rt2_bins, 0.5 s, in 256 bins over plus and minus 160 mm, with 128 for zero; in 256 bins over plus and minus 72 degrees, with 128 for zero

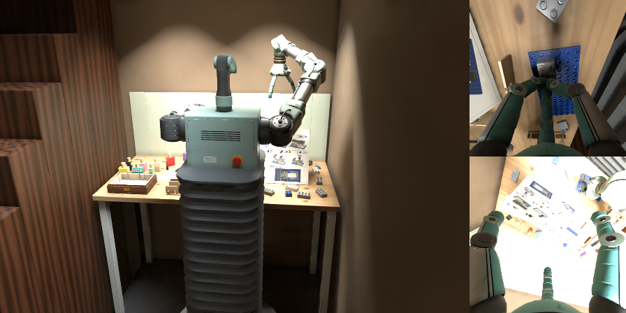R 527 -204 479, 0 0 -100, 0 100 0, 142, tips 0 -82 147, 71 41 147, -71 41 147. L 349 -43 50, 0 0 -100, -85 -53 0, 0, tips 0 3 146, 5 -4 147, -5 -5 145. Base. Camera -1328 -227 810, 93 13 -34, 13 -99 -1

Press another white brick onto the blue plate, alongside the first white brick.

0 126 128 129 128 128 128 0 128 128 128 128 128 128 128 128 128 127 128 129 128 128 128 180 128 128 128 128 128 128 128 128 128 128 128 128
